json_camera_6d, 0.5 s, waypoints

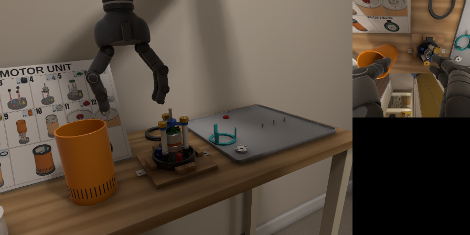R -99 -43 516, 8 94 33, 92 -19 34, 99, tips 0 -62 177, 15 60 179, -15 60 178. Base. Camera 307, -7 -94 -32
{"arm": {"position": [-0.099, -0.043, 0.516], "rotation": [-0.380, -0.276, 0.883, 0.922, -0.193, 0.336], "gripper": 0.099, "thumb": [0.000, -0.062, 0.177], "index": [0.015, 0.060, 0.179], "middle": [-0.015, 0.060, 0.178]}, "base": [0.000, 0.000, 0.000]}

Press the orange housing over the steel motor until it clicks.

{"arm": {"position": [-0.173, -0.021, 0.462], "rotation": [0.186, -0.337, 0.923, 0.979, -0.011, -0.201], "gripper": 0.118, "thumb": [0.000, -0.071, 0.176], "index": [0.015, 0.069, 0.178], "middle": [-0.015, 0.069, 0.178]}, "base": [0.000, 0.000, 0.000]}
